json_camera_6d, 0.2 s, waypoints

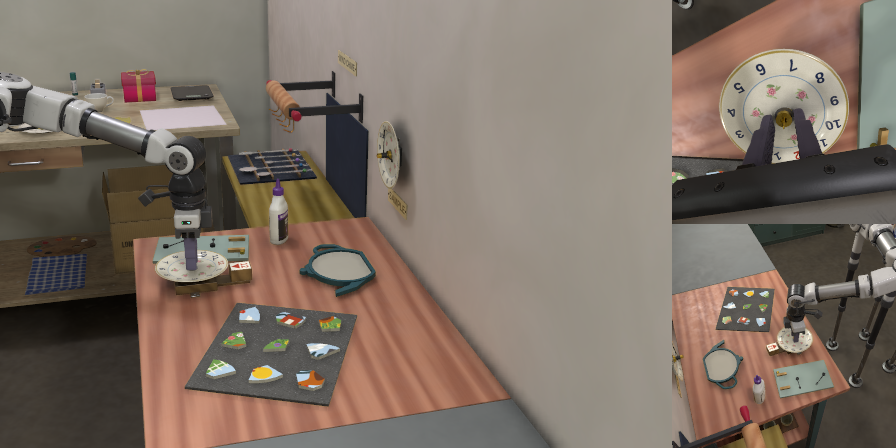R -293 75 1563, -1 92 38, -11 -38 92, 26. Base. Camera 744, 1 -92 -39
{"arm": {"position": [-0.293, 0.075, 1.563], "rotation": [-0.994, 0.029, -0.103, -0.106, -0.383, 0.918], "gripper": 0.026}, "base": [0.000, 0.000, 0.000]}

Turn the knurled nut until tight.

{"arm": {"position": [-0.293, 0.075, 1.563], "rotation": [-0.956, 0.104, -0.275, -0.294, -0.370, 0.881], "gripper": 0.026}, "base": [0.000, 0.000, 0.000]}
